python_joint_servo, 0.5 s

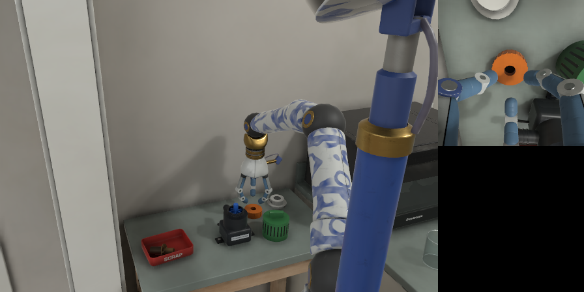R joints 46 49 32 74 -26 65 -150, 562 -256 928, 0 0 -100, -75 66 0, 39, tips 0 -28 147, 23 14 147, -24 14 146. Torso joints 528. Base. Camera -265 539 1622, 72 -56 -41, -62 -79 0
arm.servo_j([0.796, 0.849, 0.562, 1.292, -0.458, 1.131, -2.614])
arm.gripper.move(0.039)
arm.move_thumb(0.000, -0.028, 0.147)
arm.move_index(0.023, 0.014, 0.147)
arm.move_middle(-0.024, 0.014, 0.146)
torso.move(0.528)
base.move(0.000, 0.000, 0.000)

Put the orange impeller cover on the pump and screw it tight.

arm.servo_j([0.795, 0.858, 0.558, 1.291, -0.468, 1.118, -2.621])
arm.gripper.move(0.076)
arm.move_thumb(0.000, -0.046, 0.147)
arm.move_index(0.040, 0.023, 0.147)
arm.move_middle(-0.040, 0.023, 0.147)
